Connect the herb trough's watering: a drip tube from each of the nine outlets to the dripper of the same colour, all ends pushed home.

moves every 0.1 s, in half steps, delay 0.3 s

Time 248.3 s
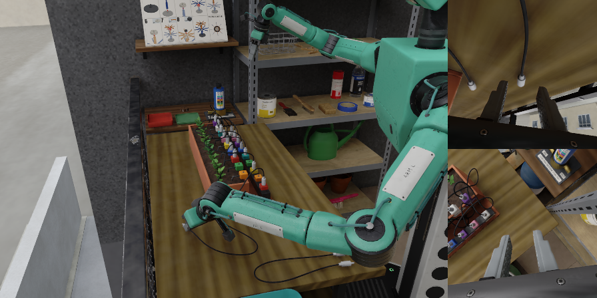C526 R529593667472595513529495595030e624584682 L473675476462576552420500440040e576628402

L498508500
L502504498
hold
hold
L506512504502498502486
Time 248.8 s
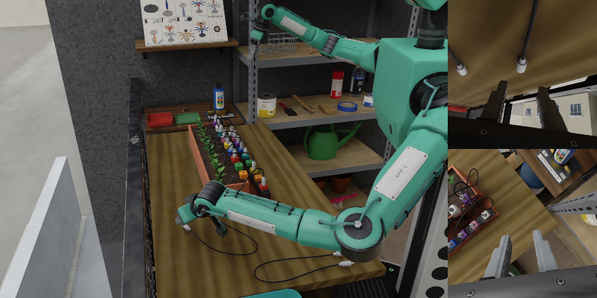C526 R529594667472595513529495595030e624584682 L466676482455571554423500436040e573631408

L509526507
L508534505
L504532502
L502522500
L502512500
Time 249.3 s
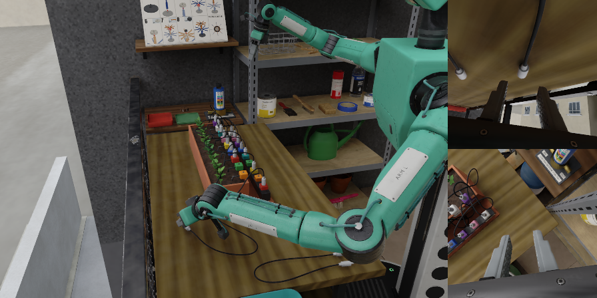C526 R529594667472595513529495595030e624584682 L467679483454571554423500436040e574633408

hold
hold
hold
L502498498500500500474
hold
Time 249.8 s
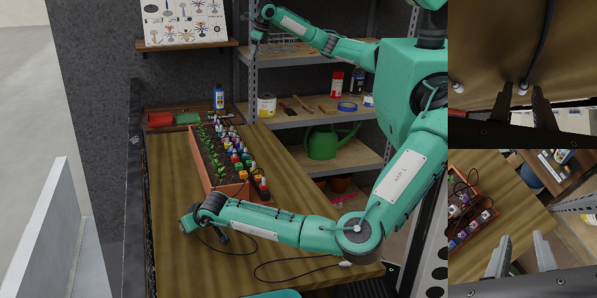C526 R529594667472595513529495595030e624584682 L467684484454571554423500436026e575635410

hold
hold
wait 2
L504480498496504502500
L508456497492508505500
L516422495487516509500e494462472
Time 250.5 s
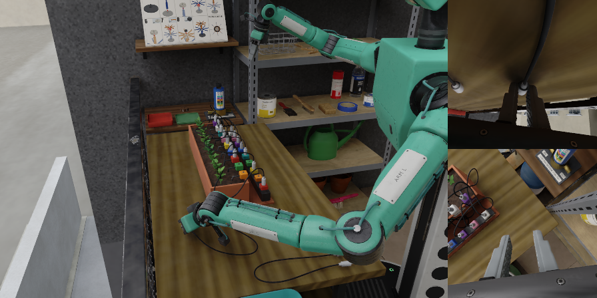C526 R529594667472595513529495595030e624584682 L467684484454571554423500436012e575635410

L525400492483522513500e493450462
L535388487481524513500
L543390485479524514500
L547390484479526514500
L551392484479526514500
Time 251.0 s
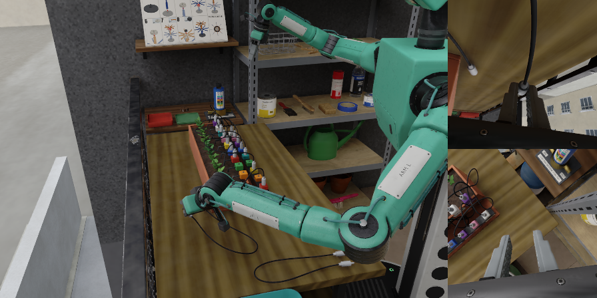C526 R529594667472595513529495595030e624584682 L471667482455573552417487446012e574628404

L551394484479526512500e505446465
L551392482479526514500e504444470
L551392482479526514500e504446474
L549392482479524514500e502450478
L545388485479524514500e497448484
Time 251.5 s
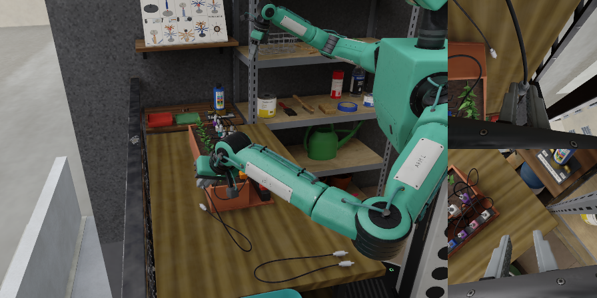C526 R529594667472595513529495595030e624584682 L483639478457577547410468471012e577615393

L543390487479524512500
L537388487479526514500
L533386487479526514500
L525384490479524514500
L519382492479524514500
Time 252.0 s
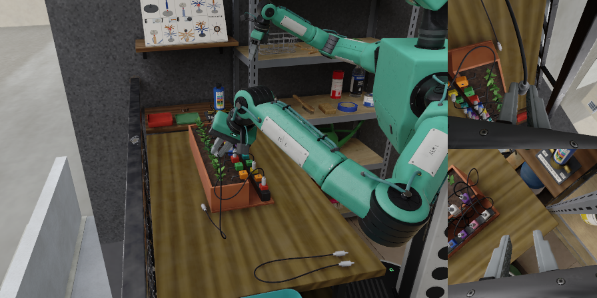C526 R529594667472595513529495595030e624584682 L495611474457580541411454498012e578601387

L514382495479524514500e468442523
L508382497479524514500e466438527
L501384508479524514500e459438537
L490402523479524514500
L471462546479524514500
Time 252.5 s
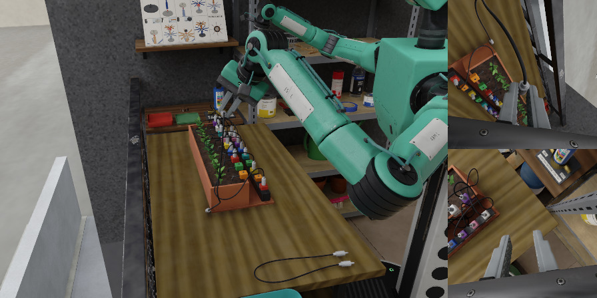C526 R529594667473595513529495595030e624584682 L500580472456582536421445527012e572587389

L455528566479524516500
L449570570479526516500
L457584565479526516500
L473592562479524516500
L489592563479524516500e480532532
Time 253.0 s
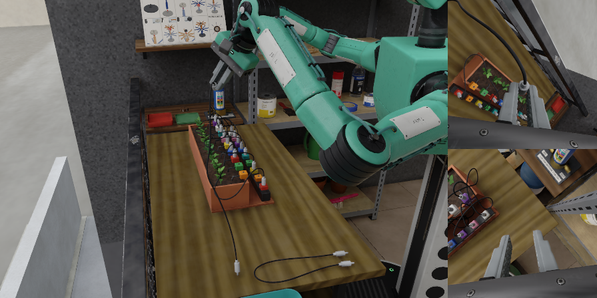C526 R529594667473595513529495595030e624584682 L493570483453583530437444554012e561577401

L509592564479524514500e488530521
L525590560479524514500
L543586559479524514500
L554588556479526514500
L560584552481526513500
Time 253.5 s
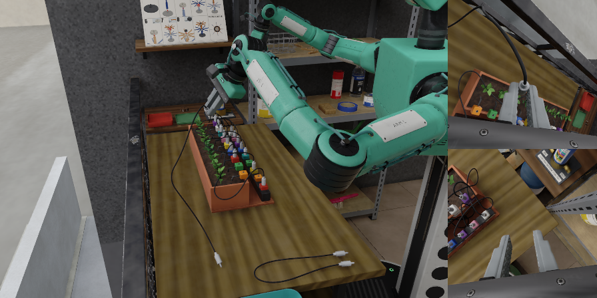C526 R529594667472595513529495595030e624584682 L489594500448582525459451577012e556586409

L562582551481524513500
L564578551479524514500e490526525
L564578551479524514500e488524531
L566580553479524514500e487528535
L566582551479524514500
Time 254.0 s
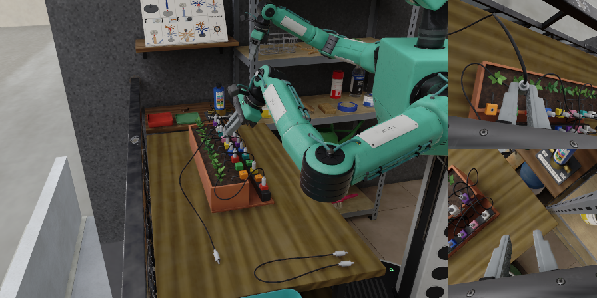C526 R529594667472595513529495595030e624584682 L503617515443579522483463591012e554595414

L564582549479526514500
L562584549479526514500
L555586544479524514500e490536551
L549586538481522511500e494534547
L536578527483520509500e497528534
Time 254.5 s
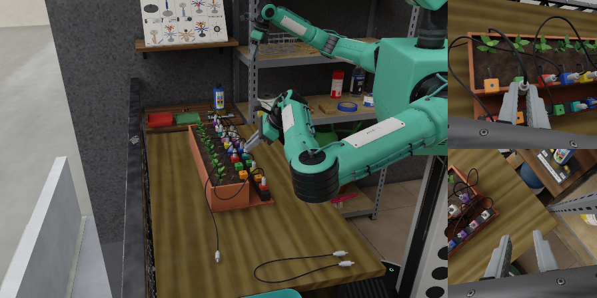C526 R529594667472595513529495595030e624584682 L519639530437575520509481598012e551603424

L525566516487516509500e502528524
L515546507490510507500e501518514
L508528501496506502500
L504512500498504500500
hold
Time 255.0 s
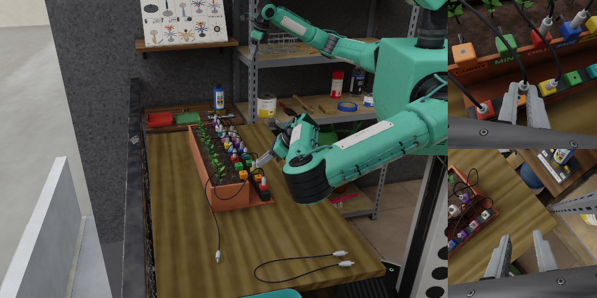C526 R529594667472595513529495595030e624584682 L529659538433572520527498596012e550611434

hold
hold
hold
hold
hold
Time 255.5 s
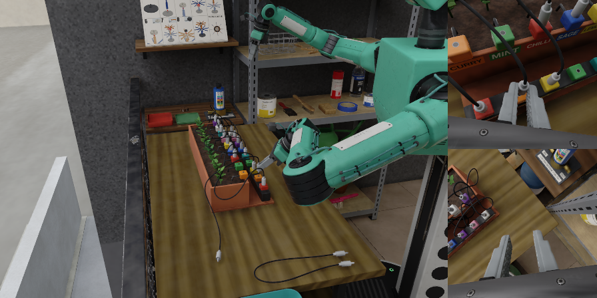C526 R529594667472595513529495595030e624584682 L529662538434572520529500596012e550613435

hold
hold
hold
L502504498
L502512496
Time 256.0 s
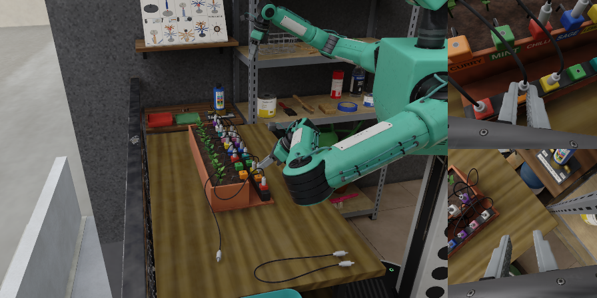C526 R529594667472595513529495595030e624584682 L529662538434572520529500596012e550613435

L502514496
L500512498
L502512498
L502514498
L502516498
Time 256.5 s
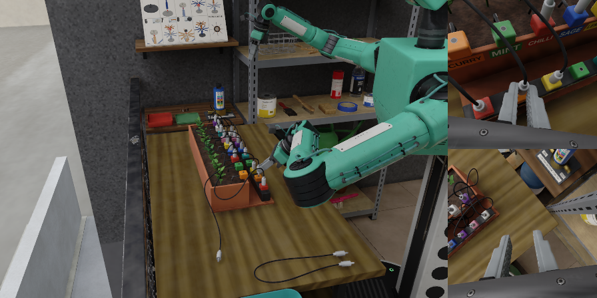C526 R529594667472595513529495595030e624584682 L529664538434572520529500596012e550614435

L502522496500500500500
L502532494e504510502
L502540494
L502540494
L500530494
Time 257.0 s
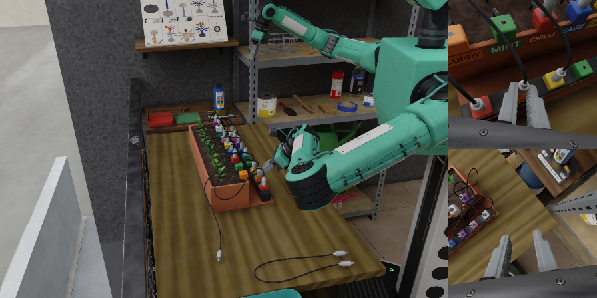C526 R529593667472595513529495595030e624584682 L529667538432570521529500596012e551616435

L502512496
L502496498
L502492500
hold
hold
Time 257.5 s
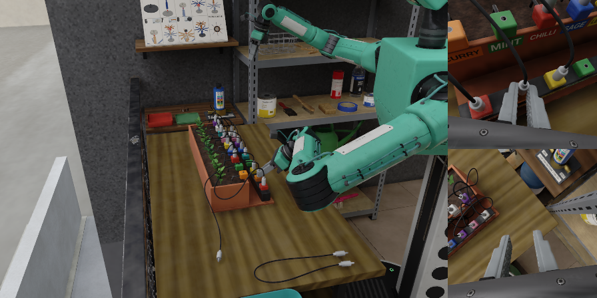C526 R529594667473595513529495595030e623584682 L529668538432570521529500596012e552617434

hold
L502492500500500502518
L502494500
hold
hold
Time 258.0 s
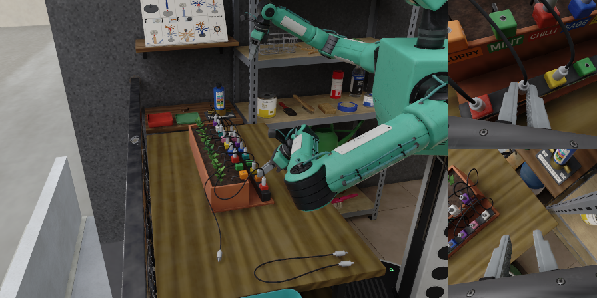C526 R529594667472595513529495595030e624584682 L529668538434572520529500596012e551616435

hold
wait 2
L514486493492506495510
L525468488483512487500e484458501
L531438484479516482500e478436500
L528416478474518480500e476420498
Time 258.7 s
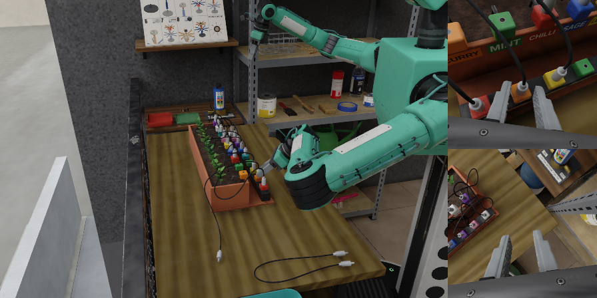C526 R529594667472595513529495595030e624584682 L529668538433572520529500596030e551616435

L514402471472520478500
L497402462472520478500
L479422441472520478500
L466450418472520478500
L459474403474520478500
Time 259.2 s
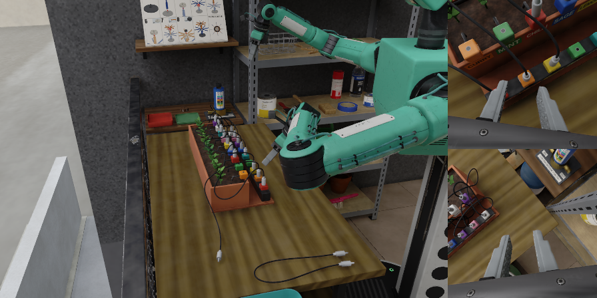C526 R529594667472595513529495595030e623584682 L535651534447584513544513589040e546600434

L456490397474520480500e525464434
L454498395472520480500
L454500397472520480500
L454500399472520478500
L454498395472520480500
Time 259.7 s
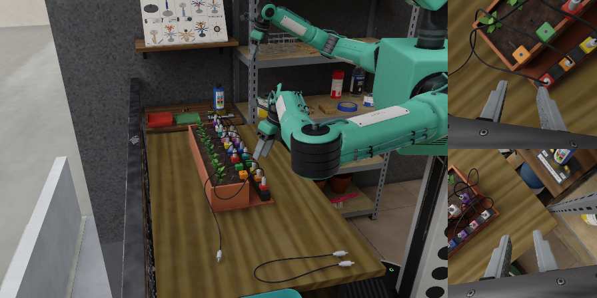C526 R529594667472595513529495595030e623584682 L526640513466594500563523574040e550586420

L454498393472520480500e514480475
L454498395472520480500e513478481
L454500397472520480500
L454508397472520480500
L459526407472520480500
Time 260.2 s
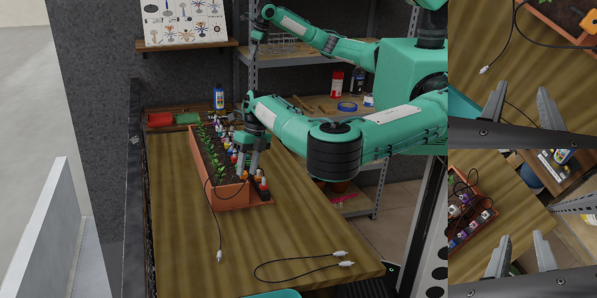C526 R529594667473595513529495595030e624584682 L513640486483597480580525555040e556580409

L464550419472520480500
L475576440472520480500e480522530
R502498498 L485594459472520480500
L492600469472522480500
L494596472472522480500
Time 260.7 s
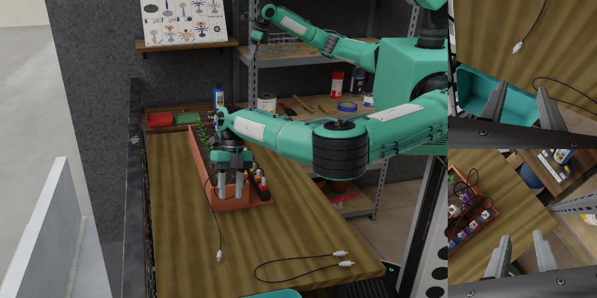C526 R529594667472595513529495595030e624584682 L502645461496591459592520534040e557580407

L494582476472520480500
L497564482473520482500
L497540488481516485500e483520545
L499522492487510491500
L500508494
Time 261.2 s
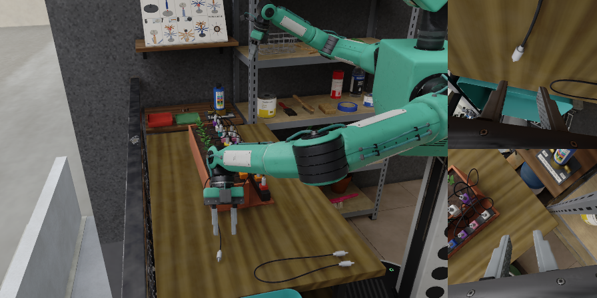C526 R529594667472595513529495595030e623585682 L498670453503578438599507513040e551590419

hold
hold
hold
L488512499500514500485
L478524496500526500500
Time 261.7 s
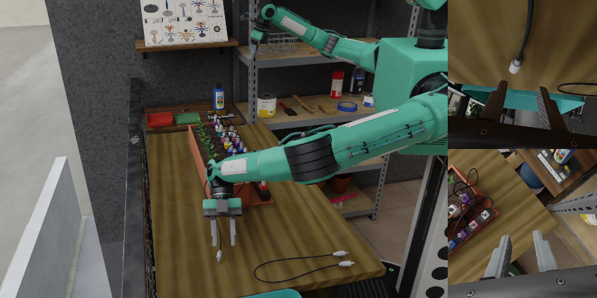C526 R529594667473595513529495595030e624584682 L498676451503571429600500504040e548593425

L484532495500522500500
L494530496
L500524498
L502512500
L502504500
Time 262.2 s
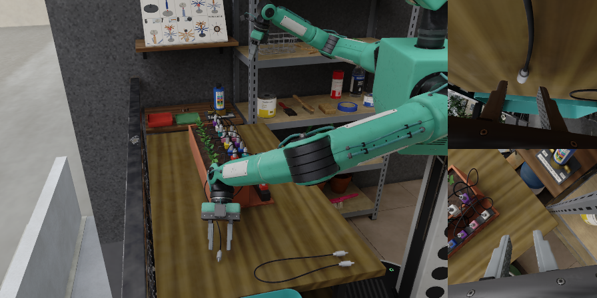C526 R529594667472595513529495595030e624584682 L494680451494571429600500492040e548594426

hold
hold
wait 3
L502500498500500500475
hold
hold
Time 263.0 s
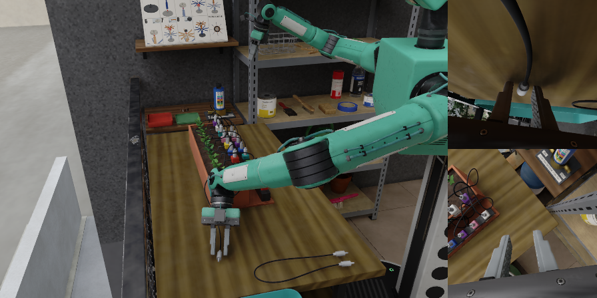C526 R529594667472595513529495595030e624584682 L494684451494571430600500491025e548596427

hold
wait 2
L504486504513492507500
L505472508523484514500
L505450512527478518500
L509436517527478518500e517466455
